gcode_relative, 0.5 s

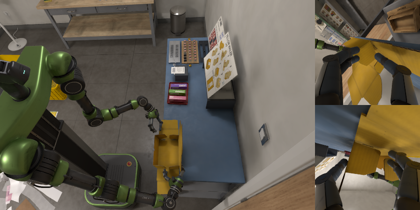R 589 -63 842, -17 86 -47, -89 -34 -31, 94, tips 0 -56 145, 12 55 146, -12 55 147. L 474 210 851, 24 -86 -45, 70 47 -54, 34, tips 0 25 144, 12 -26 146, -12 -26 146. Base. Camera 620 -424 2155, -10 54 -83, 100 4 -9

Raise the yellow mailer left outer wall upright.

T1 G91 G1 X0.0 Y0.0 Z0.0 A0.0 B0.0 C0.0 S95.0
T2 G91 G1 X-9.4 Y28.4 Z1.5 A-19.6 B20.2 C9.5 S26.9
T2 M100 (thumb) 0.0 1.0 1.5
T2 M100 (index) 0.0 1.2 0.9
T2 M100 (middle) 0.0 1.2 0.9
